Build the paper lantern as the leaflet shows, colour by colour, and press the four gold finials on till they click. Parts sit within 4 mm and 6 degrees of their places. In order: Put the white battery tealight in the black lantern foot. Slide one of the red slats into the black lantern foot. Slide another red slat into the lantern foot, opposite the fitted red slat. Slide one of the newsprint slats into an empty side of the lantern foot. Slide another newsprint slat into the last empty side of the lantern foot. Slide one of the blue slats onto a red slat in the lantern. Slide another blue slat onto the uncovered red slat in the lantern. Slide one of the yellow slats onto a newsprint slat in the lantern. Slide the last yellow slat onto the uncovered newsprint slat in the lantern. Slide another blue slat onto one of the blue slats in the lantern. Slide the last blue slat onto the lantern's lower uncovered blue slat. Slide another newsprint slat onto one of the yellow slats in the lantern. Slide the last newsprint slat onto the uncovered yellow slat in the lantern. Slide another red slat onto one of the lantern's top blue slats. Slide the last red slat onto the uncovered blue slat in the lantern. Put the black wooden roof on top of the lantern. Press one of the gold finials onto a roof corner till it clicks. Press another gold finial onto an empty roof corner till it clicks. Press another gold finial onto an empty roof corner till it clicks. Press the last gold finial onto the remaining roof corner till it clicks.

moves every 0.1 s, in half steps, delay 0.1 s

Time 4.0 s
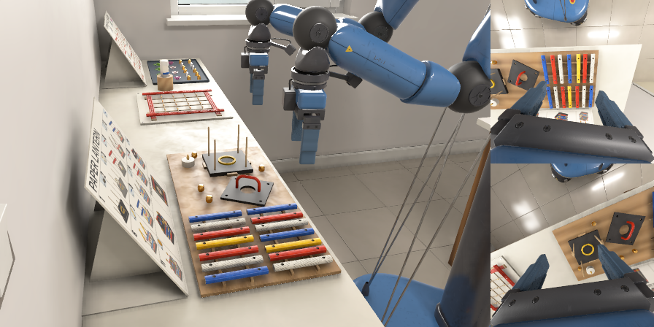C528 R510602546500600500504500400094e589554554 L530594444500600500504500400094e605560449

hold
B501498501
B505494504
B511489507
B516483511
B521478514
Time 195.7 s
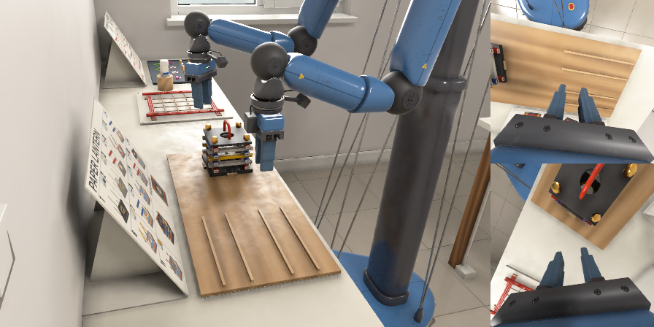C528 R470614564504600497449499414034e544570584 L513613464501600500525500403027e587575484

R481494568505500504500 L500500500
R487496549
R493500529502500501500
R497504514
hold
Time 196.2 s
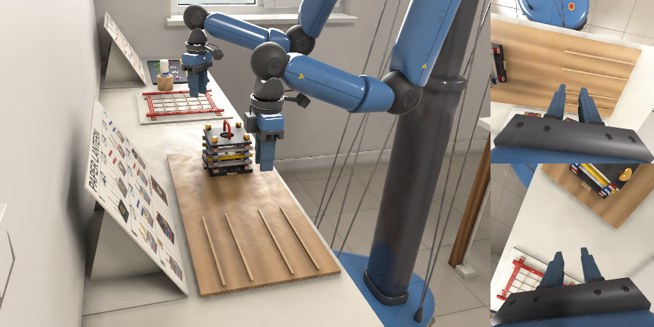C528 R465613580500600500450500414034e543570589 L512614464501600500525500403027e587575484

hold
hold
hold
hold
hold
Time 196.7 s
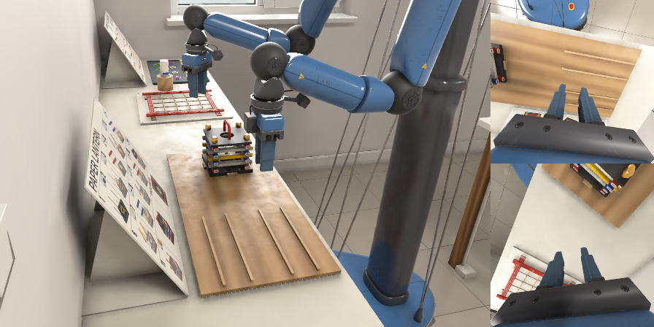C528 R465613581500600500449500414034e543571589 L512614464501600500525500403027e587575484

hold
hold
hold
hold
hold
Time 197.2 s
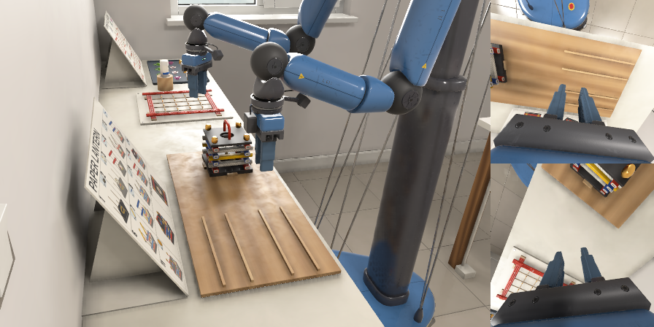C528 R465613581500600500449500414034e543571589 L512614464501600500525500403027e587575484

done
